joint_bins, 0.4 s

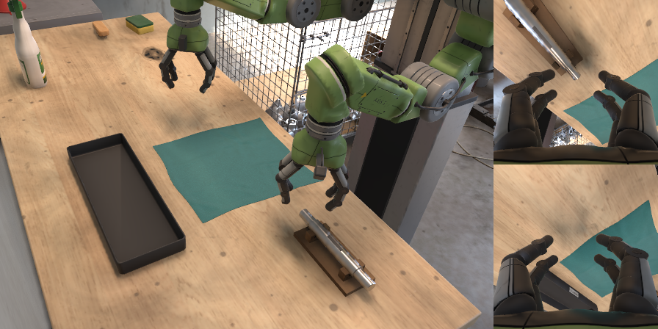R joints 0 -17 97 36 116 153 -26, 497 -201 123, 1 0 -100, -78 63 -1, 64, tips 18 -41 147, 18 39 147, -18 39 147, -18 -39 147. L joints 6 -30 89 59 105 165 -120, 444 236 94, 0 0 -100, 78 -62 0, 65, tips 18 42 147, 18 -39 147, -18 -39 147, -18 39 147. Torso joints 749. Base. Camera 874 681 661, -41 -65 -64, -87 50 6

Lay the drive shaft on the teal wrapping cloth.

123 70 126 190 125 132 71 127 128 132 128 128 131 129 128 131 129 128 125 129 147 135 123 126 128 128 167 107 128 122 129 128 126 129 128 126 129 128 131 129 128 128 128 128
